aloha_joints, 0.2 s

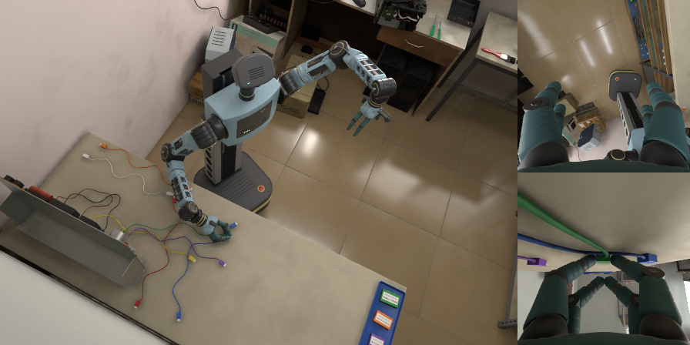R joints -35 18 34 119 76 -60 -148, 387 -358 28, 72 40 -57, -48 87 0, 17, tips 19 -17 131, 19 16 131, -19 8 132, -19 -6 131. L joints 153 40 -129 74 -50 109 -65, 455 299 460, 0 0 -100, 0 -100 0, 112, tips 19 66 131, 19 -66 131, -19 -66 131, -19 66 131. Torso joints 645. Base. Camera 812 -699 1730, -31 35 -89, 63 77 8
[2.662, 0.700, -2.258, 1.291, -0.866, 1.908, -1.143, 1.00, 0.019, 0.066, 0.131, 0.019, -0.066, 0.131, -0.019, -0.066, 0.131, -0.019, 0.066, 0.131, -0.607, 0.313, 0.594, 2.081, 1.332, -1.048, -2.578, 0.15, 0.019, -0.017, 0.131, 0.019, 0.016, 0.131, -0.019, 0.008, 0.132, -0.019, -0.006, 0.131, 0.645, 0.000, 0.000, 0.000]

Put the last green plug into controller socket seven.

[2.663, 0.700, -2.258, 1.292, -0.866, 1.909, -1.142, 1.00, 0.019, 0.066, 0.131, 0.019, -0.066, 0.131, -0.019, -0.066, 0.131, -0.019, 0.066, 0.131, -0.609, 0.313, 0.596, 2.083, 1.333, -1.049, -2.577, 0.00, 0.019, -0.002, 0.124, 0.019, -0.005, 0.120, -0.019, -0.012, 0.119, -0.019, 0.014, 0.118, 0.645, 0.000, 0.000, 0.000]
